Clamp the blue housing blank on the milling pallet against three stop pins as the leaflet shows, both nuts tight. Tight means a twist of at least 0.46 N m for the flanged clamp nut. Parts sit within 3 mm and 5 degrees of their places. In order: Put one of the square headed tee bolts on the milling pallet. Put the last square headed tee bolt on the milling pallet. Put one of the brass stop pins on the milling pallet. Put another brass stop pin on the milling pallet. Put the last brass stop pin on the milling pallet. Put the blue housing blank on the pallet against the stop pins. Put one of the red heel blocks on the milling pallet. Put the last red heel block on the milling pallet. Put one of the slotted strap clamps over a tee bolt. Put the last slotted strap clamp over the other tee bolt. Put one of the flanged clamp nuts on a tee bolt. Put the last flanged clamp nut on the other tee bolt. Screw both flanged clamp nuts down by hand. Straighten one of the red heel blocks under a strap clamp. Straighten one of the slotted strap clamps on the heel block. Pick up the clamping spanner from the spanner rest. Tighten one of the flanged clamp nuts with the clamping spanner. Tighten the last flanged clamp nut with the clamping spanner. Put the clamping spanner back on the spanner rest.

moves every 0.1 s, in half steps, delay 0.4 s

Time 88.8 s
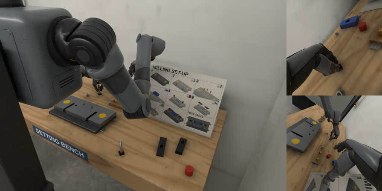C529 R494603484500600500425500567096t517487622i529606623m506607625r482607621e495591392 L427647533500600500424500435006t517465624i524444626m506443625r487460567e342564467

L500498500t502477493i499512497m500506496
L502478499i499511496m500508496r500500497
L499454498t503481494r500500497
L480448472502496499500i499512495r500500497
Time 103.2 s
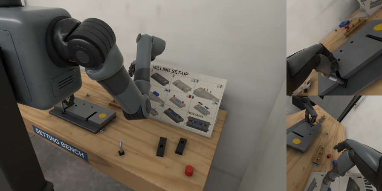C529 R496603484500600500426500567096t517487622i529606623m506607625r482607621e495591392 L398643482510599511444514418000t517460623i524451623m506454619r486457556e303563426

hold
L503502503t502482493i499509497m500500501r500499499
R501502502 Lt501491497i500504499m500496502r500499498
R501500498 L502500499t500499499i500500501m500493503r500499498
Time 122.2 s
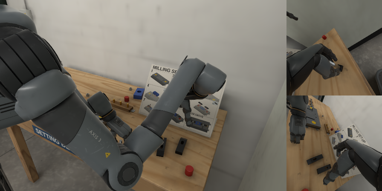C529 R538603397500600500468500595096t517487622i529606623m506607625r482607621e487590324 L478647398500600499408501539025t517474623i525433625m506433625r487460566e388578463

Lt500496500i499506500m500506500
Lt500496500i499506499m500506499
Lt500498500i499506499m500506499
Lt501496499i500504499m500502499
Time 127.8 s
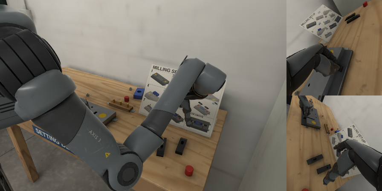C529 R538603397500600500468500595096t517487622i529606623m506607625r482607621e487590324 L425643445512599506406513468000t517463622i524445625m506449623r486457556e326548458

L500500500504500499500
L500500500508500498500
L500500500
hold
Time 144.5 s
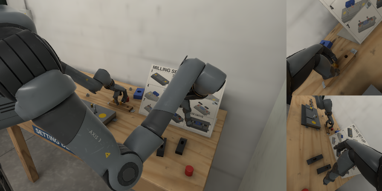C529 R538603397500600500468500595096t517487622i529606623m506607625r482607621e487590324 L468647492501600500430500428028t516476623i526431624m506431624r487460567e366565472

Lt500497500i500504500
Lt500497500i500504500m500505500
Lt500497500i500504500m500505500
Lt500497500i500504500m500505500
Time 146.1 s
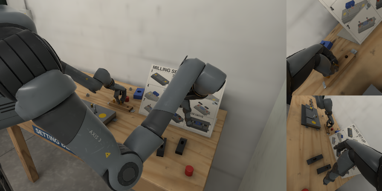C529 R538603397500600500468500595096t517487622i529606623m506607625r482607621e487590324 L468644492501600500430500429003t517464623i524443625m506447624r487460564e365563473

L406472485r500499497
L404476483
L404478483
L406478483r500499499
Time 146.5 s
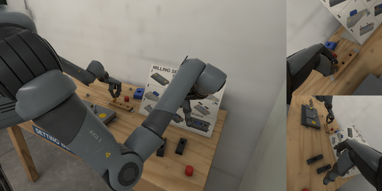C529 R538603397500600500468500595096t517487622i529606623m506607625r482607621e487590324 L455633490501600500430501429002t517464623i524444625m506447624r487460560e353552475

L404478483
L404478483500498500500
L404480483
L406486483500500500500
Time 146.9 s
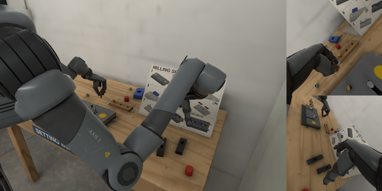C529 R538603397500600500468500595096t517487622i529606623m506607625r482607621e487590325 L434628486501600500430501429002t517465623i524444625m506447624r487459558e338535471

L417498484
L430514487
L452520493498500501500
L479518498
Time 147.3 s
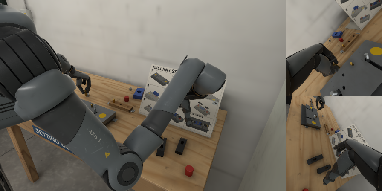C529 R538603397500600500468500595096t517487622i529606623m506607625r482607621e487590324 L414624483502600501430502429002t517465623i524444625m506447624r487458557e336510467

L494512502
hold
hold
hold
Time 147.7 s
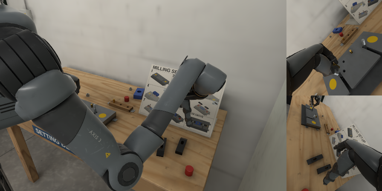C529 R538603397500600500468500595096t517487622i529606623m506607625r482607621e487590324 L403627480502600500430501429002t517465623i524444625m506447624r487458557e337505466

hold
L500518500
L502536499
L499546498501500502500
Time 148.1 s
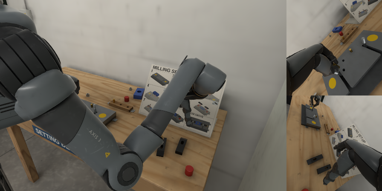C529 R538603397500600500468500595096t517487622i529606623m506607625r482607621e487590324 L403628480501600500430501429002t517465623i524444625m506447624r487458557e337506466

L499544498m500503499r500499499
L501536498
L502526499e494528502
L500514500
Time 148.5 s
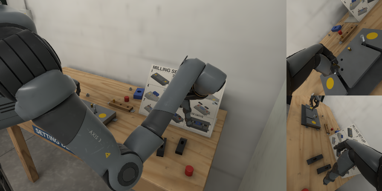C529 R538603397500600500468500595096t517487622i529606623m506607625r482607621e487590324 L403634480501600500430500429002t517465623i524444625m506447624r487458557e333515466

hold
hold
hold
L500508500
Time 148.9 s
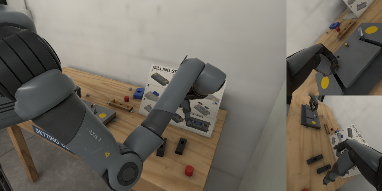C529 R538603397500600500468500595096t517487622i529606623m506607625r482607621e487589324 L403641480501600500430501429002t517465623i524444625m506447624r486457556e332522466

L502518499
L501514498
L499506498
hold
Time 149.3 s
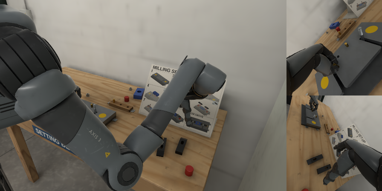C529 R538603397500600500468500595096t517487622i529606623m506607625r482607621e487589324 L403641480501600500430501429002t517465623i524444625m506447624r486457556e331523466

hold
hold
Lt501494498i500504498m500502499
Lt500498500i500501500m500501500
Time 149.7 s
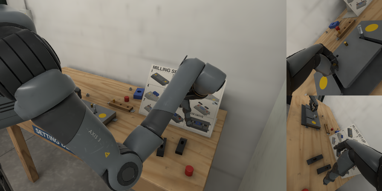C529 R538603397500600500468500595096t517487622i529606623m506607625r482607621e487589324 L403643481500600501430501429002t516465623i524444625m506447624r486457556e331525466

Lt500501500i500499500m500499500
Lt500501500i500499500m500498500
Lt500502500i500498500m500498500
Lt500502500i500497500m500497500
Lt500506500i501492500m500491500r500501502
Lt501510500i501489500m500486500r500503505
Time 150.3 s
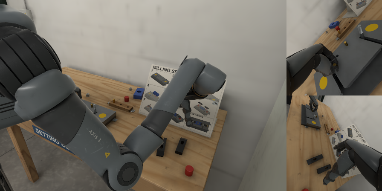C529 R538603397500600500468500595096t517487622i529606623m506607625r482607621e487589324 L403643481500600501430501429005t516466623i524443625m506446625r486457556e331525466

Lt501507500i501492500m500489500r500503509
L499504496t500503500
Lr500501508
Lr500500512
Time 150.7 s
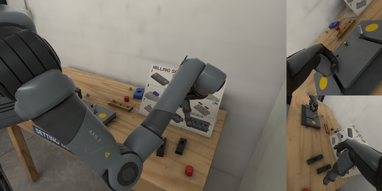C529 R538603397500600500468500595096t517487622i529606623m506607625r482607621e487589324 L403643481500600501430501429014t516470623i525438625m506440624r486457556e331525466

L497504497r500500512
L497486497r500499512
L501470498r500499509
L525458507r500499505
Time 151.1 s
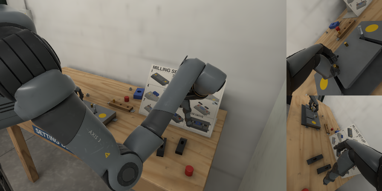C529 R538603397500600500468500595096t517487622i529606623m506607625r482607621e487589324 L404642481500600501430501429027t516475623i525432625m506431624r487460561e331524466

L550456517r500501496
L575476524r500501494
L594496530r500501494
L599506532r500500496
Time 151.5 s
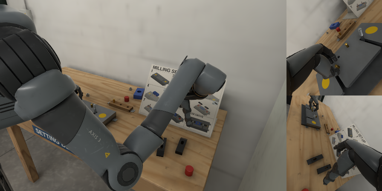C529 R538603397500600500468500595096t517487622i529606623m506607625r482607621e487590324 L404637481500600500430500429027t516475623i525432625m506431624r487459574e333518467

L599508532
L599508532e548574524
L600510530e559566525
L600512530
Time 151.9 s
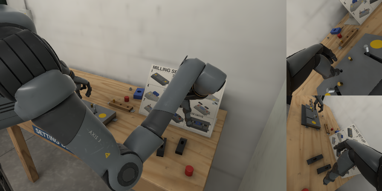C529 R538603397500600500468500595096t517487622i529606623m506607625r482607621e487590324 L421633486500600500430500429027t516475623i525432625m506431624r487460568e336530469

L591514528
L571514524
L548512516
L523508508
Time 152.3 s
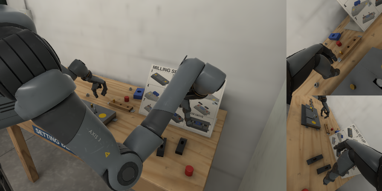C529 R538603397500600500468500595096t517487622i529606623m506607625r482607621e487590324 L443635493500600500430500429027t516475623i525432625m506431624r487460566e348545475

hold
hold
L499498498
L500502500
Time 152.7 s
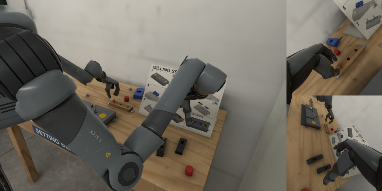C529 R538603397500600500468500595096t517487622i529606623m506607625r482607621e487590324 L457638498500600500430500429027t516475623i525432625m506431624r487460566e357553476

L497518505
L493534506
L495540504
L496536501
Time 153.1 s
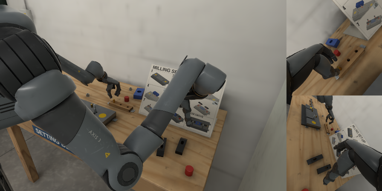C529 R538603397500600500468500595096t517487622i529606623m506607625r482607621e487590324 L457638498500600500430500429027t516475623i525432625m506431624r487460566e357553476

L499520498
hold
L500500500
hold
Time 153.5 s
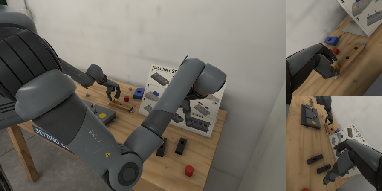C529 R538603397500600500468500595096t517487622i529606623m506607625r482607621e487590324 L456646499500600500430500429027t516475623i525432625m506431624r487460566e358558474

Lt500497500i500504500m500503500
Lt500495500i499506500m500505500
hold
Lt500496500i499506500m500505500
Lt500496500i499506500m500505500
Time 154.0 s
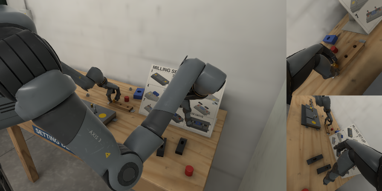C529 R538603397500600500468500595096t517487622i529606623m506607625r482607621e487590324 L456647499500600500430500429027t516475623i525432625m506431624r487460566e358558474

Lt500496500i499506500m500505500
Lt500496500i499507499m500505500
Lt500496500i499507499m500505500
Lt500496500i500504500m500505500
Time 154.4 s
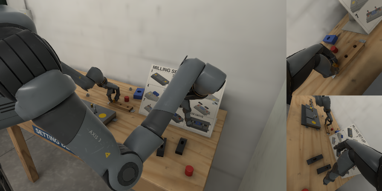C529 R538603397500600500468500595096t517487622i529606623m506607625r482607621e487590324 L456647499500600500430500429015t516470623i525439625m506437625r487460566e358558474

Lt500499500i500501500m500501500
Lt501495499i500502499m500501499
Lt501491497i500504498m500503498r500500497
L498496501t501492497
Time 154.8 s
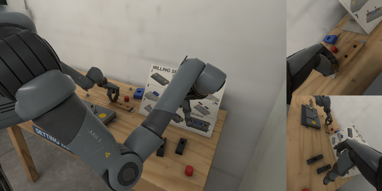C529 R538603397500600500468500595096t517487622i529606623m506607625r482607621e487590324 L456647499500600500430500429005t516466624i524446625m506443625r487460566e358558474

L500476500t501492498i500505499m500505498r500500497
L495458497r500500497
L474448491r500500497e471454508
L450446483r500500497e454438505
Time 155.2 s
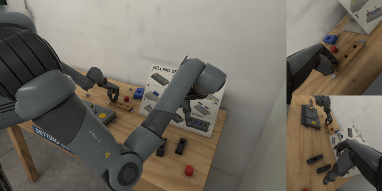C529 R538603397500600500468500595096t517487622i529606623m506607625r482607621e487590324 L456647499500600500430500429003t516464623i524446625m506443625r487460565e358558474

L426458475e443434495
L413470471t501491497i500505498m500505498r500499497
L406478470t501490497m500506498
L406482468t501489497
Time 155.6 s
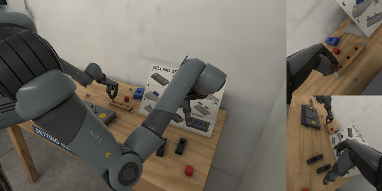C529 R538603397500600500468500595096t517487622i529606623m506607625r482607621e487590324 L452638498500600500430501429003t516465624i524447625m506443625r487460561e352548475

L406486468m500506497r500499499
L411492471r500499499
L426506475r500499499
L445518480
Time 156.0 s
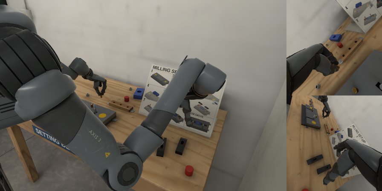C529 R538603397500600500468500595096t517487622i529606623m506607625r482607621e487590325 L433631491501600501430501429002t516464624i524448625m506444625r487459558e338533471

L473520491t501491497i500504498r500499499
L491516498t501493498i500503499m500505498
L498510501
hold
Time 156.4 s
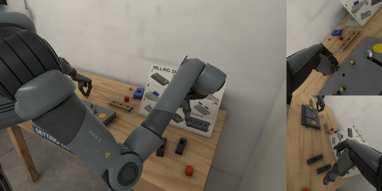C529 R538603397500600500468500595096t517487622i529606623m506607625r482607621e487590324 L416631485501600501430501429002t516464624i524448625m506444625r487458557e334521468

L500500500r500500501
hold
L500502500
L501516498
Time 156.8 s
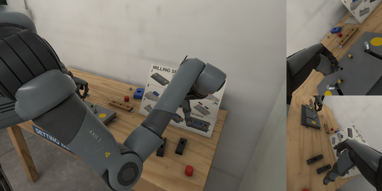C529 R538603397500600500468500595096t517487622i529606623m506607625r482607621e487590324 L414634485501600500430501429002t516464624i524447625m506443625r486457556e333522467

L501530498
L501532498
L502524499
L500512500
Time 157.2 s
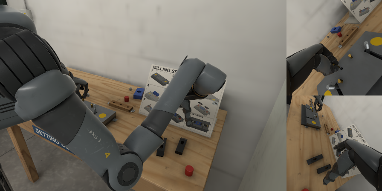C529 R538603397500600500468500595096t517487622i529606623m506607625r482607621e487590324 L414635484500600500430500429002t516464624i524447625m506443625r486457557e333524467

hold
hold
L500502500
L500510500e505508503
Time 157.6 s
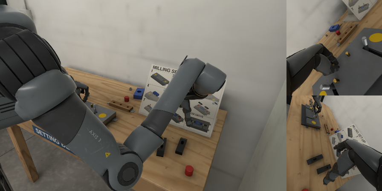C529 R538603397500600500468500595096t517487622i529606623m506607625r482607621e487590324 L414641484501600500430500429002t516464624i524447625m506443625r486457557e332530467

L500516500
L500512500
hold
hold
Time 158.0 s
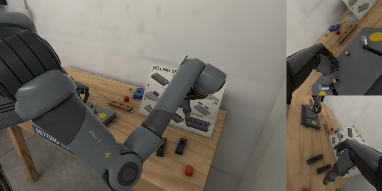C529 R538603397500600500468500595096t517487622i529606623m506607625r482607621e487589324 L414641484501600500430500429002t516464624i524447625m506443625r486457557e333531467

R516482491500512500500 Lt501494498m500504498
R534464482500526500500 Lt500498499i500501499m500501499
R550446471500538500500 Lt500501500i500499500m500499500
R561432464500546500500 L498498501t500501500i500498500m500498500
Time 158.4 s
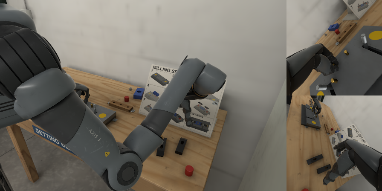C529 R538603397500600500468500595096t517487622i529606623m506607625r482607621e486589324 L414643484501600500430501429002t516464624i524447625m506443625r486457557e333532467

R568426460500550500500 L498480501t500502500i500498500m500498500
R568426460500552500500 L502458501t500502500i500497500m500498500
R568426462500552500500e534478509 L515436508500506500500t500506500i501493500m500495500r500501501
R566428463499548498500e536476511 L530426517500512500500t500510500i501486500m500490500r500501505
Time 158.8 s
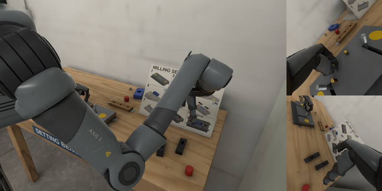C529 R547594392500600500490500599096t517487622i529606623m506607625r482607621e490587324 L414643484501600500430501429004t516465624i524447625m506442625r486457557e333532467

R553444468499538498500 L552428529500518500500t500514500i502483500m500486500r500502507
R540458478500528500500 L567432537498524501500t500516500i502482500m500484500r500502507
R520478490500516500500 L572436542498528501500t501518500i502482500m500483500
L573438544500528500500t501518500i502483500m500483500r500500503
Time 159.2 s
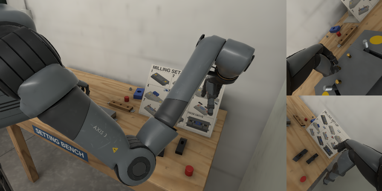C529 R561577384500600500528500596096t517487622i529606623m506607625r482607621e497582325 L416633485501600500428501431013t516469624i525441625m506438625r487458558e334520468

L573438546502528499500t500511500i501488500
L573440544502528499500r500500501
L574440541500528500500
L574438541501528502500
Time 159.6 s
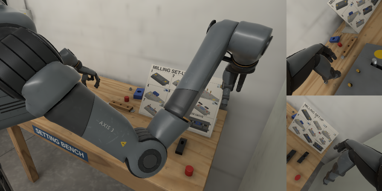C529 R569570380500600500545500589096t517487622i529606623m506607625r482607621e500579326 L430618494500600499416500445053t517489624i527419625m506419625r487460565e339517470

L574438541501530502500
L572440542500530500500
L572438542500528500500
L572438542500528500500
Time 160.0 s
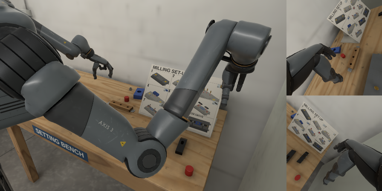C529 R568570380500600500545500589096t517487622i529606623m506607625r482607621e500579326 L446605503500600500407500464070t517497624i528410625m506410625r487460567e346519475

L574438541500528500500
L574440541502528499500
L575440543502528499500e594512517
L575442543500528500500
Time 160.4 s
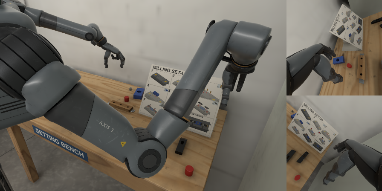C529 R568570380500600500545500589096t517487622i529606623m506607625r482607621e500579326 L462592512500600500401500486070t517497624i528410625m506410625r487460567e358524481

L577448545500526500500
L575462545502522499500
L563482538502512499500
L546500529502506501500
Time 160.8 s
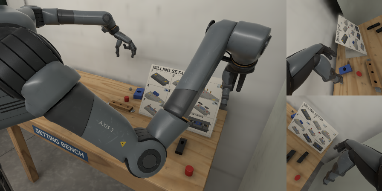C529 R568570380500600500545500589096t517487622i529606623m506607625r482607621e500579326 L478578522500600500400500507070t517497624i528410625m506410625r487460567e380527485

L521506517
L506502507
hold
hold
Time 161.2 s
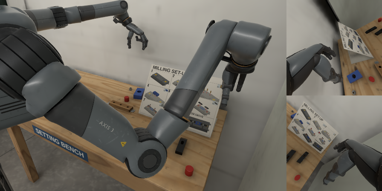C529 R569570380500600500545500589096t517487622i529606623m506607625r482607621e500579326 L494572530500600499402500522070t517497624i528410625m506410625r487460567e406527481

hold
hold
R502502499
R502502499 L500502500
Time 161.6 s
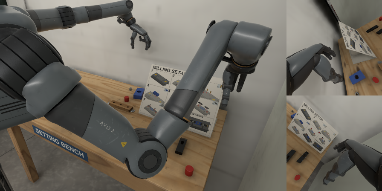C529 R568570380500600500545500589096t517487622i529606623m506607625r482607621e500579326 L496572531500600500402500522070t517497624i528410625m506410625r487460567e408527480

hold
L500500500
hold
hold
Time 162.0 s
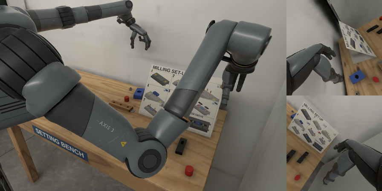C529 R569570380500600500545500589096t517487622i529606623m506607625r482607621e500579326 L496573532500600500402500522070t517497624i528410625m506410625r487460567e408527480

R502502499 L500502500
R500508500 L500508500
R498518501e498518501 L498518501e498516501
R498530501e501532502 L498530501e498530501
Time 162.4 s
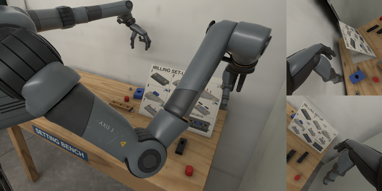C529 R568570380500600500545500589096t517487622i529606623m506607625r482607621e500579326 L496573532500600500402500522070t517497624i528410625m506410625r487460567e408527480

R500540500e500542500 L500540500e498540501
R502546499e498544499 L502546499e500544500
R502552499e495546497 L500552500e500546500
R500548500e498544499 L500548500e500544500
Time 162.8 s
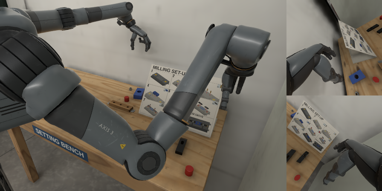C529 R568574380500600500545500589096t517487622i529606623m506607625r482607621e500583326 L496577532500600500402500522070t517497624i528410625m506410625r487460567e408531480

R498540501e500542500 L500540500e500540500
R498538499e500542500 L500538500e500540500
R499540498e500542500 L498540501e498542501
R500542500e500542500 L500542500e498542501
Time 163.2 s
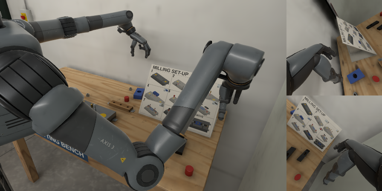C529 R569585380500600500545500589096t517487622i529606623m506607625r482607621e499593326 L496588532500600500402500522070t517497624i528410625m506410625r487460567e408540480

R500542500e500542500 L500542500e500544500
R500542500e500542500 L500542500e500544500
R500538500e500540500 L500540500e498540501
R500540500e500540500 L498540501e498540501
